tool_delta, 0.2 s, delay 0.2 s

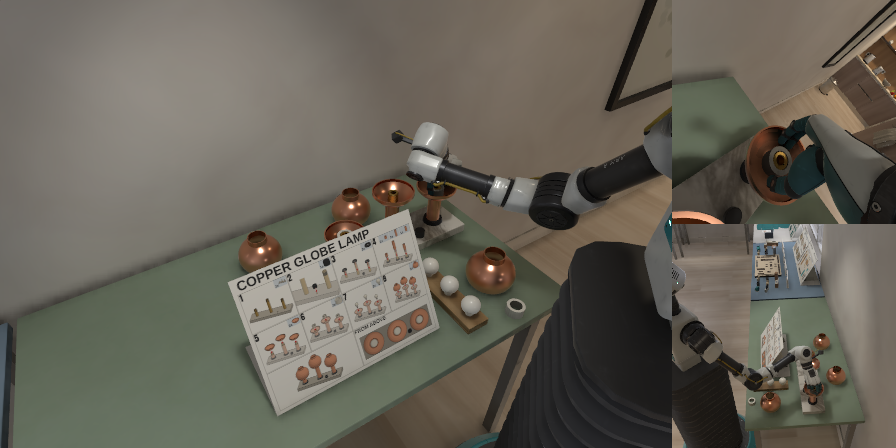R 254 704 1005, 0 100 -1, 61 0 79, 49, tips 15 13 125, 24 77 125, 6 77 125, -10 42 58, -22 41 53. Base. Camera 857, -3 64 77, 100 5 0

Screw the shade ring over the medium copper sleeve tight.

R500500498500501383499t500502499i500501500m500501500r500498506l500499504 B500500500
